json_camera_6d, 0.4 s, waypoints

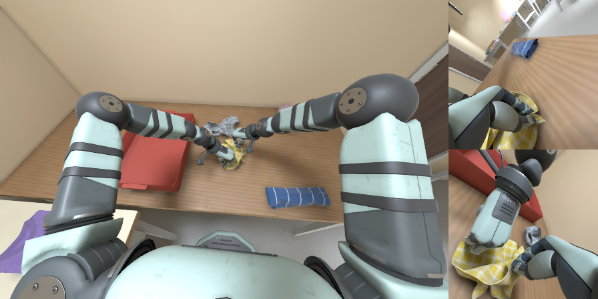R 62 -21 692, -1 57 82, -75 -55 38, 0, tips 13 33 105, 18 38 104, 7 41 107, -8 36 47. L 9 68 696, 0 57 82, -100 -6 4, 0, tips 12 -29 106, 19 -41 105, 6 -40 106, -8 -35 48. Base. Head 5 55. Camera 639, 0 -57 -82
{"right": {"position": [0.062, -0.021, 0.692], "rotation": [-0.662, 0.613, -0.431, -0.749, -0.546, 0.375], "gripper": 0.000, "thumb": [0.013, 0.033, 0.105], "index": [0.018, 0.038, 0.104], "middle": [0.007, 0.041, 0.107], "ring": [-0.008, 0.036, 0.047]}, "left": {"position": [0.009, 0.068, 0.696], "rotation": [-0.070, 0.818, -0.571, -0.998, -0.058, 0.040], "gripper": 0.000, "thumb": [0.012, -0.029, 0.106], "index": [0.019, -0.041, 0.105], "middle": [0.006, -0.040, 0.106], "ring": [-0.008, -0.035, 0.048]}, "base": [0.000, 0.000, 0.000], "head": [0.088, 0.961]}

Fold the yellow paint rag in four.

{"right": {"position": [0.053, -0.034, 0.688], "rotation": [-0.733, 0.558, -0.389, -0.681, -0.605, 0.412], "gripper": 0.000, "thumb": [0.015, 0.056, 0.095], "index": [0.017, 0.031, 0.101], "middle": [0.003, 0.028, 0.099], "ring": [-0.008, 0.035, 0.047]}, "left": {"position": [0.006, 0.057, 0.665], "rotation": [0.112, 0.814, -0.570, -0.994, 0.094, -0.061], "gripper": 0.000, "thumb": [0.016, -0.055, 0.095], "index": [0.017, -0.031, 0.101], "middle": [0.003, -0.028, 0.099], "ring": [-0.009, -0.036, 0.047]}, "base": [0.000, 0.000, 0.000], "head": [0.087, 0.961]}
